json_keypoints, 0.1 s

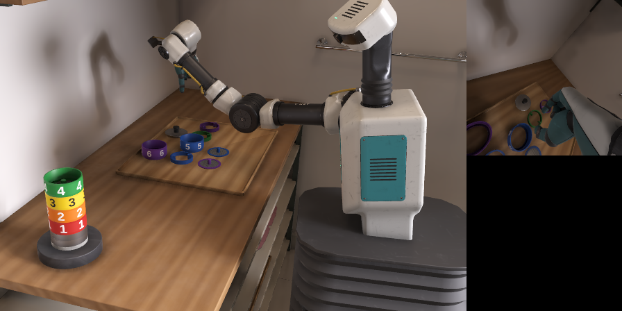R 616 -501 1030, 0 -1 -100, 25 -97 1, 16, tips 15 25 124, 15 68 125, 6 44 74, -10 40 66, -21 39 59. Base. Camera 191 1101 1543, 13 -90 -42, -99 -17 4
{"arm": {"points": [616.3, -500.2, 1150.0, 611.4, -483.9, 1029.9, 620.5, -518.8, 1030.2], "thumb": [14.9, 24.9, 124.1], "index": [15.0, 68.4, 124.9], "middle": [6.5, 43.5, 73.8], "ring": [-9.8, 40.1, 66.1], "little": [-21.3, 38.9, 59.4]}, "base": [0.0, 0.0, 0.000]}

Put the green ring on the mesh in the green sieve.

{"arm": {"points": [615.9, -499.6, 1150.6, 610.9, -483.8, 1030.5, 620.0, -518.3, 1030.8], "thumb": [14.7, 25.1, 124.1], "index": [14.4, 68.4, 124.7], "middle": [6.4, 43.7, 74.0], "ring": [-9.9, 40.2, 66.3], "little": [-21.1, 39.1, 58.6]}, "base": [1.2, -3.1, -0.027]}
